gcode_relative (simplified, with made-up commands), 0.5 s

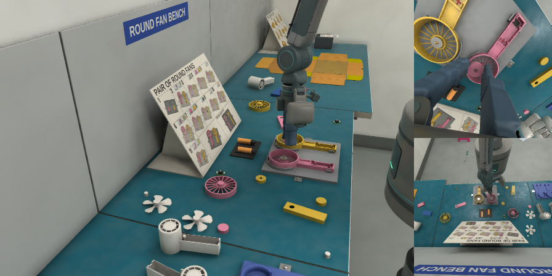R 450 21 77, -6 11 -99, -45 89 13, 29. Base. Camera 203 977 594, 43 -77 -46, -88 -48 -3

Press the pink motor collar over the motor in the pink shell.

G91 G1 X2.3 Y24.5 Z-18.6 A0.1 B0.0 C0.8 S19.2
